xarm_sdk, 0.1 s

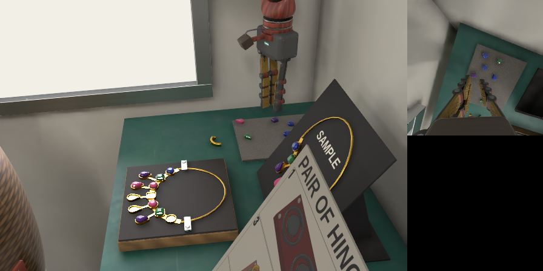R 539 570 68, -1 -1 -100, 69 -72 0, 22. Camera 660 -314 567, -27 79 -55, 96 29 -6
arm.set_servo_cartesian([538.6, 570.0, 68.2, 179.9, 0.9, 43.7])
arm.set_gripper_position(142)

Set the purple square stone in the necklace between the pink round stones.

arm.set_servo_cartesian([542.4, 578.6, 59.8, 180.0, 0.3, 45.6])
